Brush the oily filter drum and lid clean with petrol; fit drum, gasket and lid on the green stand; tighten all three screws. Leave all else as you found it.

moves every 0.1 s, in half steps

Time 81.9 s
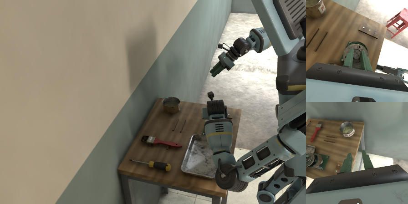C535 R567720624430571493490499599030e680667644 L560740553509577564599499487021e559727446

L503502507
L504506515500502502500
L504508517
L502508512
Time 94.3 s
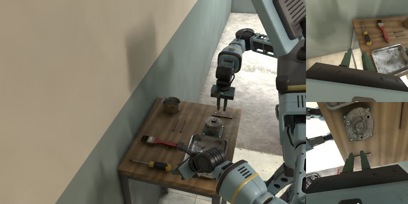C535 R572739567500600500406500534020e613674635 L508720453449571549569500572031e587688370

R525538578500550500500
R521558566500530500500e561516527
R517570551e542518516
R508560529
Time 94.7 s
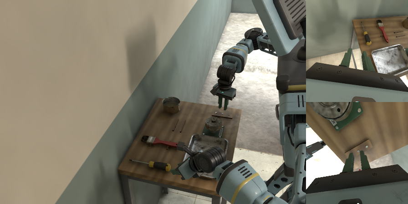C535 R577749583500600500420500560020e626677641 L508720453449571549569500572031e587688370

R503544510500500500500
R500522502
hold
hold
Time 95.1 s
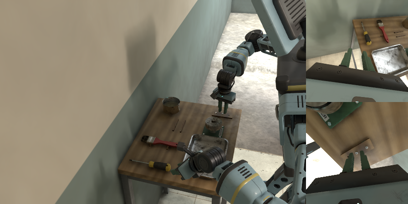C535 R578757585500600500420500560020e627680641 L508720453449571549569500572031e587688370

hold
hold
hold
hold
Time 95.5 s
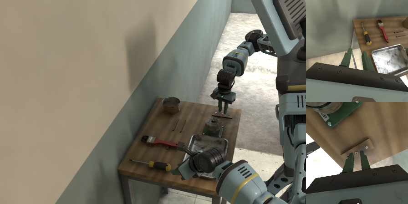C535 R578757585500600500420500560020e627680641 L508720453449571549569500572031e587688370

R500514500
R502524500
R502518500
R500506500
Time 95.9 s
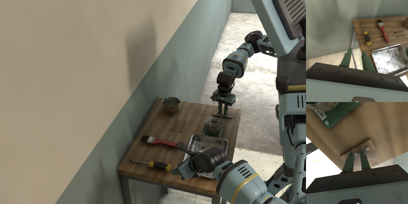C535 R578760585500600500420500560020e627681641 L508720453449571549569500572031e587688370

hold
hold
R500500500500500500480
hold
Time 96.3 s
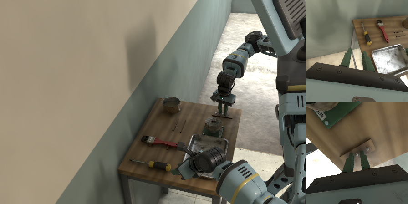C535 R578760585500600500420500560013e627681641 L508720453449571549569500572031e587688370

hold
hold
hold
hold
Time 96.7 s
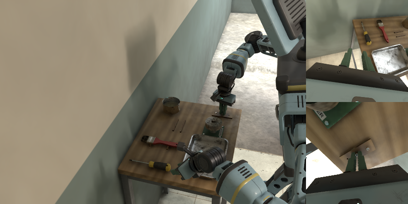C535 R578760585500600500420500560008e627681641 L508720453449571549569500572031e587688370

R500492500
R500480498
R495456491
R488434482
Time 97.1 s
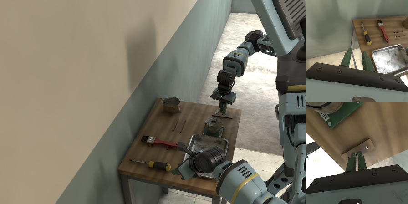C535 R578756585500600500420500560008e627679641 L508720453449571549569500572031e587688370

R482422469
R476424456e454466483
R464444440
R454466429
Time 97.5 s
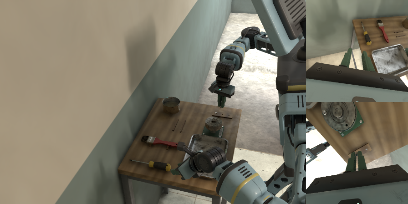C535 R572740575500600500420500560008e617673637 L508720453449571549569500572031e587688370

R452488425
R457500431
R472512454
R485518478
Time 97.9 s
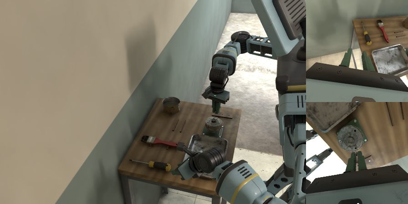C535 R563740561500600500420500560008e603675627 L508720453449571549569500572031e587688370

R495514491
R498506498
hold
hold
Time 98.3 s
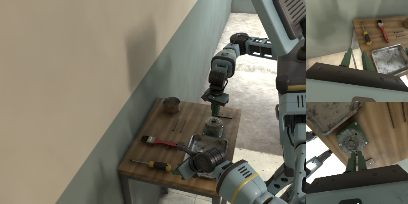C535 R563742560500600500420500560008e602676626 L508720453449571549569500572031e587688370

hold
hold
hold
R500502500
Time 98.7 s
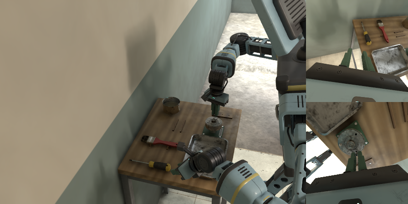C535 R563742560500600500420500560008e602676626 L508720453449571549569500572031e587688370

R502508500
R502512500
R502512500
R500510500
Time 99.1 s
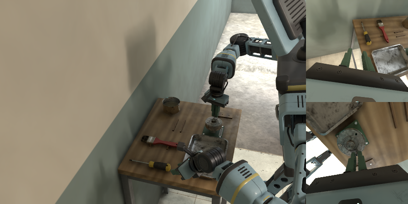C535 R563743560500600500420500560008e602677626 L508720453449571549569500572031e587688370

R500510500
R500510500
R500508500
hold
